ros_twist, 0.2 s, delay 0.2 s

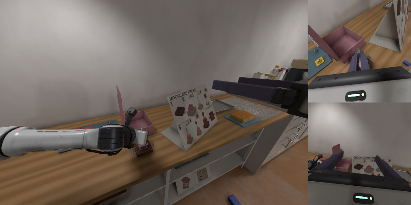R 453 -255 385, 90 43 -7, 43 -90 -4, 128. L 572 31 101, 75 -25 -62, -32 -95 0, 8. Base. Camera 162 -5 462, 91 -5 -42, -6 -100 0

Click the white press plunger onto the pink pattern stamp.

right_twist: {linear: {x: 0.000, y: 0.000, z: 0.000}, angular: {x: 0.00, y: 0.00, z: 0.00}}
right_gripper: {position: 0.128}
left_twist: {linear: {x: 0.002, y: 0.000, z: -0.039}, angular: {x: 0.00, y: 0.00, z: 0.00}}
left_gripper: {position: 0.000}
cmd_vel: {linear: {x: 0.000, y: 0.000}, angular: {z: 0.00}}
